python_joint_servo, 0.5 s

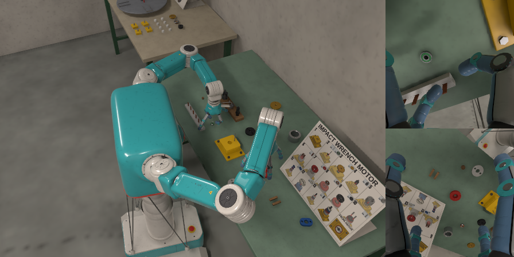R joints 103 78 -65 104 118 -108 -35, 397 -303 335, 0 0 -100, 0 100 0, 126, tips 0 -73 123, 72 0 123, 0 72 123, -72 0 123. L joints 71 56 -66 126 -96 90 23, 357 181 70, 0 0 -100, 48 -88 1, 32, tips 0 23 111, 95 0 109, 0 -23 111, -97 0 108. Torso joints 405. Base. Camera -4 -992 1329, 14 67 -73, 97 -23 -2
right.servo_j([1.804, 1.365, -1.132, 1.822, 2.052, -1.887, -0.610])
right.gripper.move(0.126)
right.move_thumb(0.000, -0.073, 0.123)
right.move_index(0.072, 0.000, 0.123)
right.move_middle(0.000, 0.072, 0.123)
right.move_ring(-0.072, 0.000, 0.123)
left.servo_j([1.234, 0.971, -1.158, 2.202, -1.682, 1.575, 0.394])
left.gripper.move(0.032)
left.move_thumb(0.000, 0.023, 0.111)
left.move_index(0.095, 0.000, 0.109)
left.move_middle(0.000, -0.023, 0.111)
left.move_ring(-0.097, 0.000, 0.108)
torso.move(0.405)
base.move(0.000, 0.000, 0.000)

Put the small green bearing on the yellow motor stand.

left.servo_j([1.166, 1.088, -1.163, 2.196, -1.702, 1.520, 0.639])
left.move_index(0.097, 0.000, 0.109)
left.move_ring(-0.096, 0.000, 0.108)
